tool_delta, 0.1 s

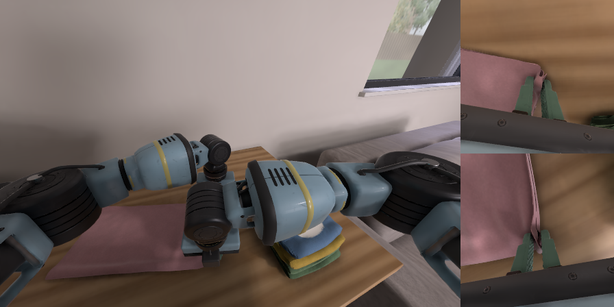R -40 407 205, -2 98 18, 100 1 7, 14. L -44 407 359, 0 100 -5, 100 0 7, 13. Base. Head 0 30. Camera 1182, 0 50 87, 100 0 0

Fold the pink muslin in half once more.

R500497503500499500494 L501497503500499500495 B500500500
